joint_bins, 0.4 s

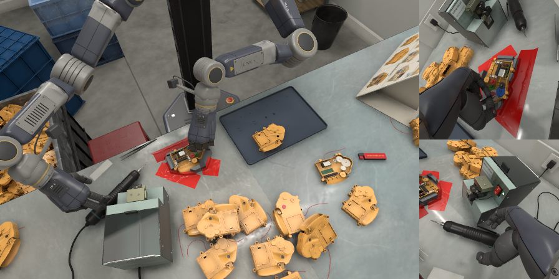R joints 49 68 -36 38 68 -93 -48, 562 -435 82, -23 20 -95, 85 51 -10, 60, tips 15 10 124, 23 84 125, 6 85 125, -10 40 66, -21 39 60. L joints 1 62 -77 82 36 -74 45, 478 -122 38, -6 5 -100, -85 53 7, 0, tips 18 -35 106, 19 -54 108, 7 -43 69, -10 -41 61, -22 -40 55. Torso joints 489. Base. Camera 883 -178 738, -50 11 -86, 28 96 -4

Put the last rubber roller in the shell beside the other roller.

128 128 128 128 128 128 128 161 128 128 128 128 128 128 128 128 128 128 128 128 128 128 128 90 140 139 88 119 105 181 0 128 128 128 128 128 128 128 128 128 128 128 128 128 128 128 128 128 128 128
